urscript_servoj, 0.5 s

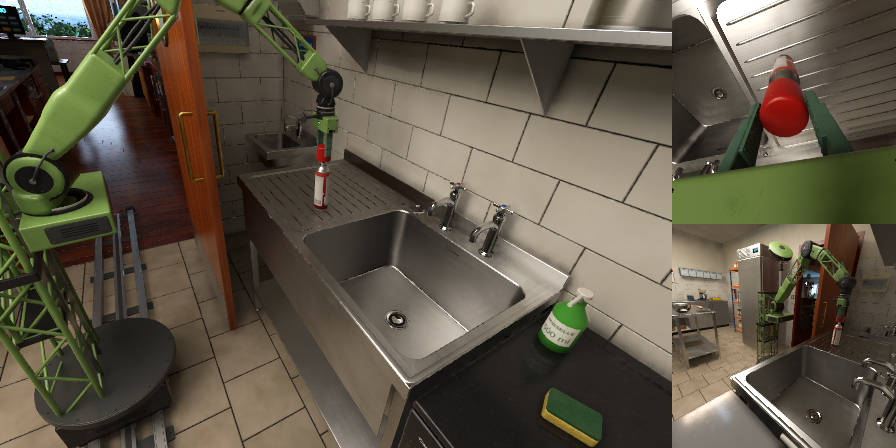R joints 16 38 92 0 50 -10, 872 -237 231, 0 0 -100, 11 99 0, 53. Torso joints 733. Base. Camera 229 -1174 622, 52 67 -52, 81 -58 7
servoj([0.2844, 0.6649, 1.6044, 0.0027, 0.8684, -0.1737])
rq_move(126)
set_torso([0.733])
set_base([0.000, 0.000, 0.0000])

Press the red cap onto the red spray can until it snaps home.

servoj([0.2835, 0.6727, 1.6113, 0.0017, 0.8540, -0.1722])
rq_move(140)
